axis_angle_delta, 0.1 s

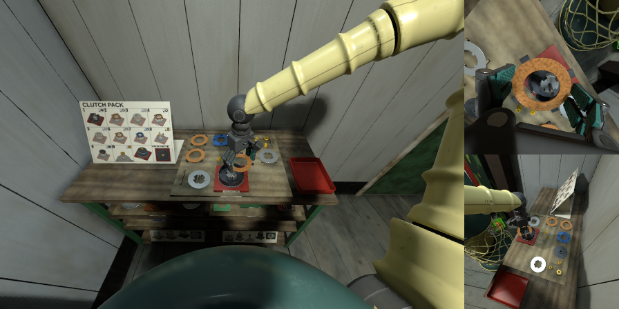R 550 -78 933, 0 -1 -100, -49 87 -1, 97. Base. Head -5 45. Camera 131 -8 1395, 71 -7 -71, -9 -100 0

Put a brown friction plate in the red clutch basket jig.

position: 0.2 3.2 -0.8; rotation: 0.06 0.00 1.00 8.5; gripper: 9.3
base: 0.0 0.0 0.0
